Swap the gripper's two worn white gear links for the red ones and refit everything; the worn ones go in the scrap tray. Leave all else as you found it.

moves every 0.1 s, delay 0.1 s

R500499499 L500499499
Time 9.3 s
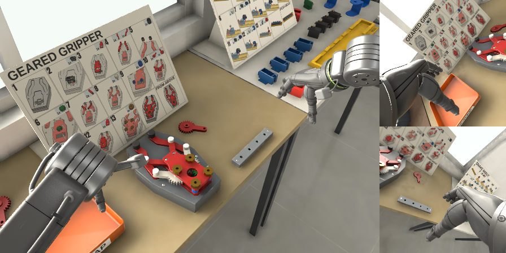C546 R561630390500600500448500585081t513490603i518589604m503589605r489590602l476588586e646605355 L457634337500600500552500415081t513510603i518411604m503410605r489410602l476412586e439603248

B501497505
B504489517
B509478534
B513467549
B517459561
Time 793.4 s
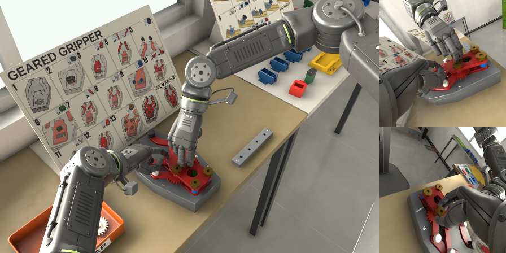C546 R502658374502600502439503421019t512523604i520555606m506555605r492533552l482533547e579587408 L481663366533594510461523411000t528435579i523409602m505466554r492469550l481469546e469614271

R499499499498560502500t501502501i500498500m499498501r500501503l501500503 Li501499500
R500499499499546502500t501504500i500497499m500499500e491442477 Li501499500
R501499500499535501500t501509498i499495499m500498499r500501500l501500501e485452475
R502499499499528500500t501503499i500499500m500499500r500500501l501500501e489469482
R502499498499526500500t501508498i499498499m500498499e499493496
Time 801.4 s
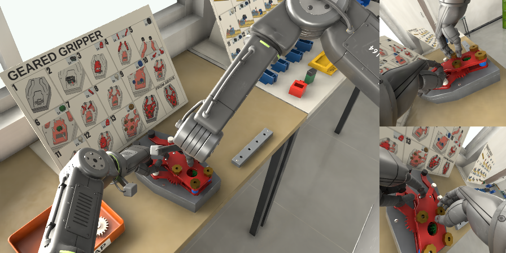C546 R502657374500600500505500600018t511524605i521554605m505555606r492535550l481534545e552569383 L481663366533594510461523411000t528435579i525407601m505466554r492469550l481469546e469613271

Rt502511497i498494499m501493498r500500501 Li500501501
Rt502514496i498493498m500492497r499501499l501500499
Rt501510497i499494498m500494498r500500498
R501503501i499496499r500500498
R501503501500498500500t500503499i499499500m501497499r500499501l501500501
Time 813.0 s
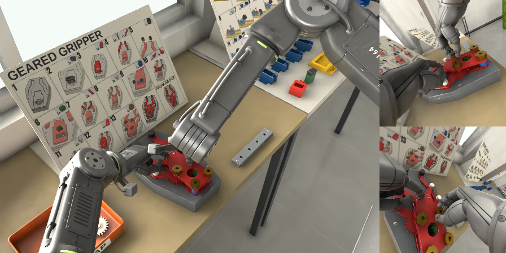C546 R502657374500600501505499600013t512527604i521553605m504552605r492535551l482534546e552568382 L481663366533594510461523411000t528435579i524406602m505466554r492469549l481469546e469613271

Rm501498500
Rt500503500r500500501
Rt500501500i499499500m501500500 L502502501
Rt500500499i499500500m501501499r500500501l500500501 L502501501
Rt500497500i499503500m500503500r500500502l500499502 L502499501
R500502500500499500500t500495500i500504500m500505500r500499503l500499503 L502497501
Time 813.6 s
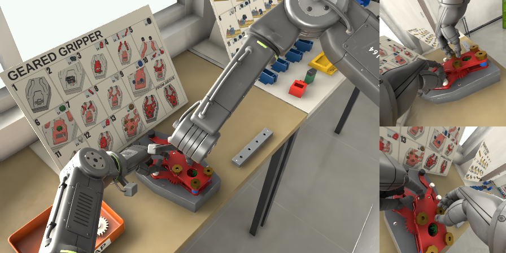C546 R502657374500600501505499600019t512524605i520555606m505555605r492534553l482533548e552568382 L481663366533594509461523411000t528435579i524407602m505466554r492469549l481469546e469613271

R501501500500497500500t500495500i500504500 L502496501
R501499500500494500500 L501496501
R501498500500489500500
R501497500500472500500
R501498500499451500500e526490518
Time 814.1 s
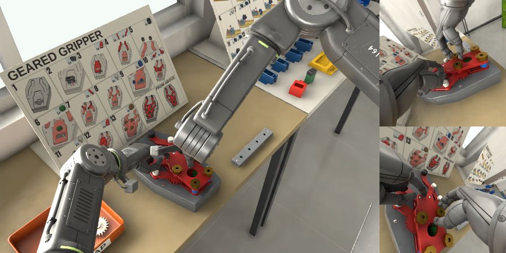C546 R502657374501600501493499600026t512520604i520559606m505558606r492533555l482533550e553567383 L481662366532594508461521411000t528435579i524408602m505466554r492469549l481469546e469612271

R502498500499434500500e543503539
R502499498499426500500e558527558
R502498499499423500500e570548566
R502499501500423501500e571551557
R502499503500426502500
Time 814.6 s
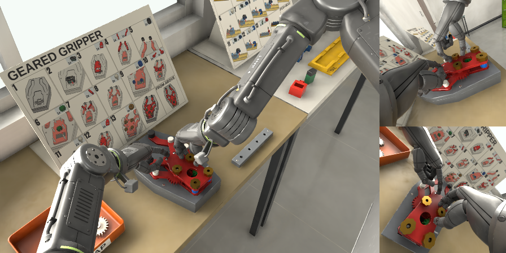C546 R502657374503600500409503541026t512520604i520559606m505558606r492533555l482533550e574576402 L481662366532594508461521410000t528435579i524408602m505466554r492469549l481469546e469612271

R502499502500431502500
R501498500499436502500e520495505 L501499498
R499497500499444502500e511503504
R497497501499450503500e510527510
R497498501498452503500e510550514
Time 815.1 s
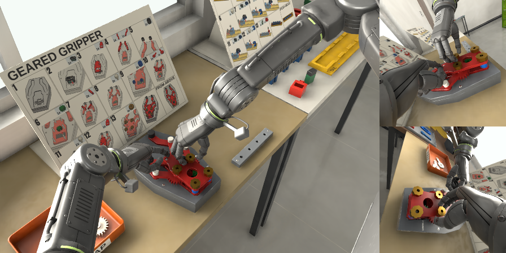C546 R503657374502600502406503466026t512520604i520559606m505559606r492533555l482533550e585580408 L481662366532594508461521410000t528435579i524408602m505466554r492469549l481469546e469612271

R499499501498445501500
R501500501498436500500
R501500499498427500500
R501500497498424501500e453527486 Le501501501
R500500497497428501500e447510480 Le501501501
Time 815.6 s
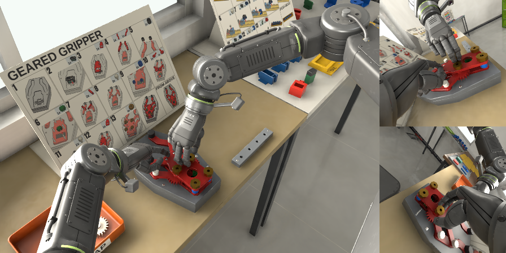C546 R502657375501600502475502403026t512520604i520559606m505558605r492533555l482533550e579598409 L481662366532594508461521410000t528435579i524408602m505466554r492469549l481469546e469612271

R500501497498435500500e445490474
R500501497499444500500e444469468
R500499499500461500500e457467472
hold
hold
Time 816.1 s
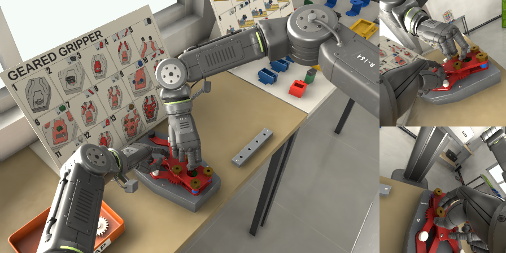C546 R502658374500600499535499406026t512520604i520559606m505558605r492533555l482533550e561591399 L481662366532594508461521411000t528435579i524408602m505466554r492469549l481469546e469612271

hold
hold
hold
R501499499501500500500t500506500i500494500m500495500
Rt501506499i500497499m500497499
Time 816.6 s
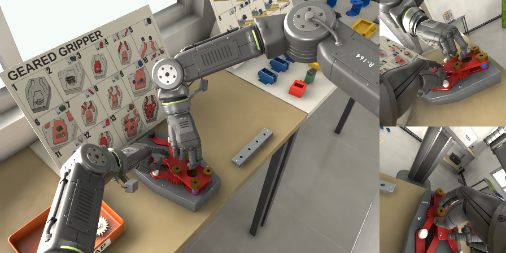C546 R502658374500600500536500407024t512521605i520557606m505557606r492533555l482533550e560590398 L481662366532594508461521411000t528435579i524408602m505466554r492469549l481469546e469612271

Rt500502500i500498500m500498500
Rt500502500i500498500m500499500
Rt501506499i499496499m500496499r500501499l501500499
Rt501511497i499494498m500494498r500500497l501500498
Rt501512496i499494498
Rm500494498l501500498
Ri499494499r500500498l501500498
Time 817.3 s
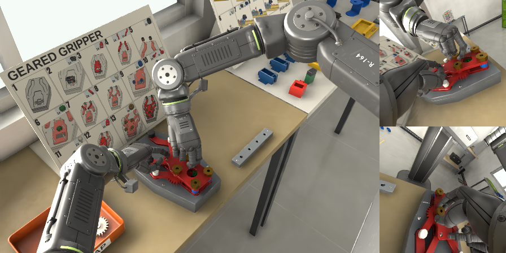C546 R502658374500600500536500407016t512525604i520554605m505554605r492533552l483533548e560589398 L481662366532594508461521410000t528435579i524408602m505466554r492469549l481469546e469612271

Rr500500498
Rr500500498l500500498
hold
Rr500500498l500500498
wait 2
R501499499500502500500
R501499499500504500500r500501499l500501499
R501499499500509500500
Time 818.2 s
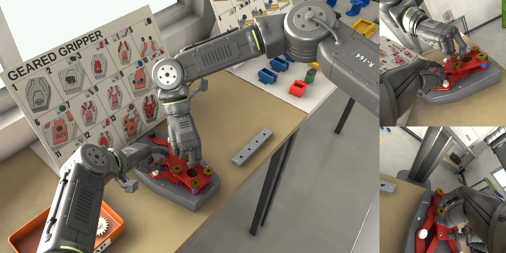C546 R502658374500600500534500406016t512525604i520553605m505554605r492533549l482533544e561589399 L481662366532594508461521410000t528435579i524408602m505466554r492469549l481469546e469612271

R501499500500517500500
R501500500501535500500e527502516
R501500500501554500500t502511497r499501499l500501499e544510525
R501499500501568501500
R501499500500574501500
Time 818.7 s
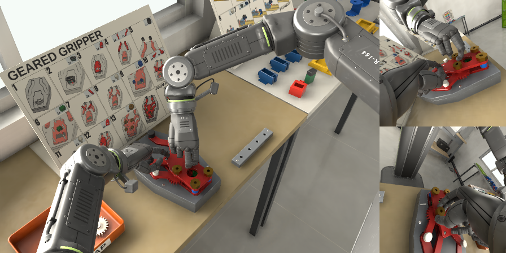C546 R502658374501600502494502400011t512528603i520551605m505552605r492535548l482534543e572590405 L481662366532594508461521411000t528435579i524408602m505466554r492469549l481469546e469612271

R501499500499573502500i500496499m500497499r500501499l500501500
R500499498499570502500t501507498
R500499497499559503500m500497499r500501500
R500499498499546502500i499497499e487438473
R501498499499535501500t501505499i499498500m500499500e485453475
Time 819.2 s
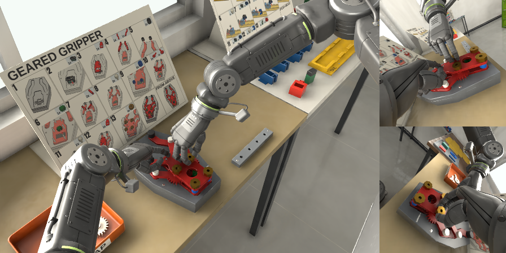C546 R502658374501600502415502447008t512529603i520550605m505550604r491536547l482535543e581573404 L481662366532594508461521411000t528435579i524408602m505466554r492469549l482469546e469612271

R501499499499529500500t501503500i499500500m500501501e492477487
R501499498499527500500t501502500r500500501l500499501e504504504
R501500498499530501500t501502500m500501500r500499502l500499502e512528517
R500500499500543501500m500499500r500499503l501499503e512548523
R500499500501558501500t502502500i500499500r500499503
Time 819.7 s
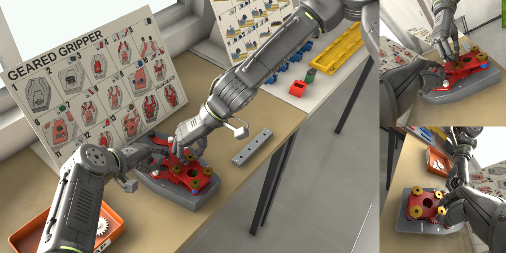C546 R503658374502600500401502486012t512527604i520552605m505552605r491535549l482534544e582574405 L481662366532594508461521410000t528435579i524408602m505466554r492469549l482469546e469612271

R499499502501571501500r500499503l500499502
R499499502502576501500t500499500m501499500l500499502e456511486
R500499500502578501500t499500500r500500502e440488468
R500499499502578501500i500501500m500501500r500500502l500500502e431465448
R501499499502578500500t501502500i500499500m500499500e431456434
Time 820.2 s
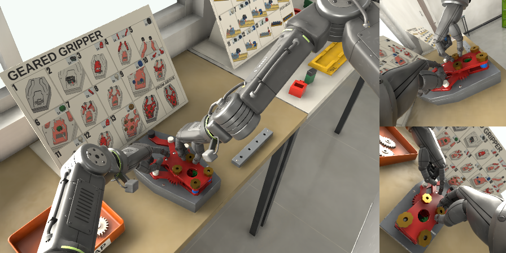C546 R502658374501600498440502580014t512525605i520551605m505552605r492534553l482533548e567577399 L481662366532594508461521410000t528435579i524408602m505466554r492469549l481469546e469612271

R501499500503574500500e440465435
R501499500503554499500t500501500i499501500m500500499e460480452
R501499499502531499500t500502500i499499500m500498500
Rm500498500
hold
